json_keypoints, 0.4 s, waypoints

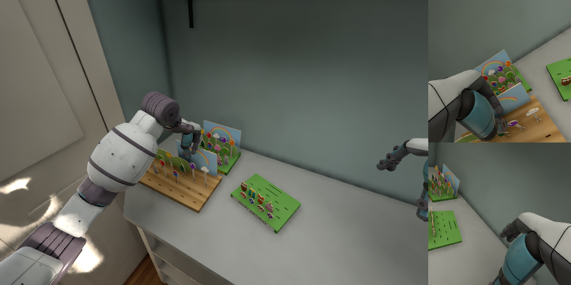R 546 -391 323, 0 0 -100, 100 0 0, 119, tips 21 -14 152, 30 130 154, 6 130 155. L 759 176 186, -8 3 -100, -94 33 8, 3, tips 22 -42 153, 24 -74 154, 9 -55 92. Base. Head 7 37. Camera 188 11 684, 79 10 -61, 13 -99 0
{"right": {"points": [546.3, -391.2, 442.8, 476.8, -391.0, 322.7, 615.8, -391.0, 322.8], "thumb": [21.3, -13.5, 151.9], "index": [30.0, 129.6, 153.6], "middle": [5.7, 130.2, 154.5]}, "left": {"points": [768.5, 172.6, 306.0, 748.8, 179.8, 187.3, 769.9, 172.3, 185.5], "thumb": [21.8, -41.6, 152.8], "index": [24.1, -74.3, 154.4], "middle": [8.9, -54.7, 92.2]}, "base": [0.0, 0.0, 0.000], "head": [0.127, 0.652]}

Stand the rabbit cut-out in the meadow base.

{"right": {"points": [546.0, -391.0, 443.0, 476.5, -391.0, 323.0, 615.5, -391.0, 323.0]}, "left": {"points": [760.0, 330.9, 291.4, 766.2, 329.8, 171.1, 787.5, 324.3, 174.3], "thumb": [21.9, -41.5, 152.8], "index": [24.1, -73.8, 154.4], "middle": [8.9, -54.8, 91.6]}, "base": [0.0, 0.1, 0.000]}
